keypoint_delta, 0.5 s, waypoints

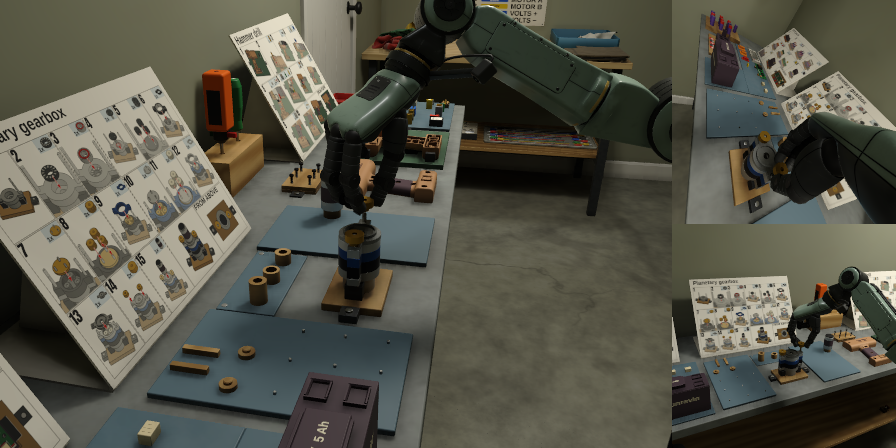R 40 316 779, -4 100 1, -84 -3 -54, 16, tips 20 39 149, 31 74 150, 8 73 150, -13 52 68. Camera 437, 0 42 91, 100 0 0

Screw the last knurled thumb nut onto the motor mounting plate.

R500507501487499491512500507t502514496i499494498m500492497r500500500
